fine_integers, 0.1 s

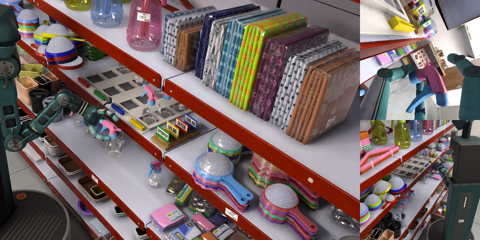R 468 82 360, 89 -42 -19, -29 -82 50, 67, tips 0 -25 153, 63 37 152, -24 14 154. Base. Camera 940 -1126 1315, -14 82 -56, 96 25 12
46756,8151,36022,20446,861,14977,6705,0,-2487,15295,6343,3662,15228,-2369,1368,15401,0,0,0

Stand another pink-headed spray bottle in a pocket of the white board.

46373,9793,41371,19917,-636,14083,5238,0,-2019,15165,6398,3640,15239,-1843,1010,15244,29,0,-4
